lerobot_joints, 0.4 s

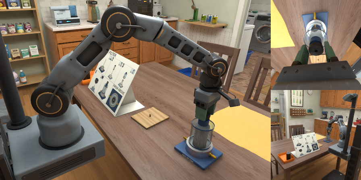R joints 29 37 83 0 59 -127, 525 -252 947, 1 0 -100, -99 -15 -1, 49. Torso joints 483. Base. Camera -44 -634 1358, 50 74 -45, 83 -56 0
{"j1.pos": 28.5, "j2.pos": 37.5, "j3.pos": 82.9, "j4.pos": 0.2, "j5.pos": 59.2, "j6.pos": -127.4, "grip.pos": 52, "t1.pos": 483.2, "forward.pos": 0.0, "left.pos": 0.0, "turn_left.pos": 0.0}

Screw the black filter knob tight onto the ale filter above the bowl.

{"j1.pos": 28.6, "j2.pos": 37.6, "j3.pos": 82.8, "j4.pos": 0.4, "j5.pos": 59.3, "j6.pos": -143.2, "grip.pos": 52, "t1.pos": 483.2, "forward.pos": 0.0, "left.pos": 0.0, "turn_left.pos": 0.0}
